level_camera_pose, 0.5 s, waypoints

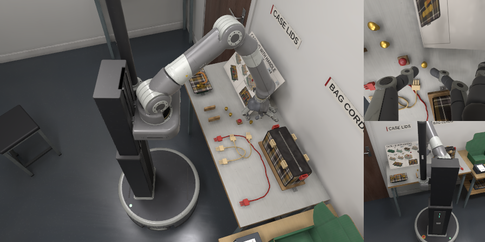R 398 1278 855, 0 100 0, 100 0 2, 28, tips 0 -26 176, 30 125 157, 0 25 178, -30 124 157. Base. Camera 2164, -1 84 54, 100 1 0
R599820464500600500600500502028t500500500i500500500m500500500r500500500 B500500500

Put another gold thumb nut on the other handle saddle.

R600828464500600500600500502027
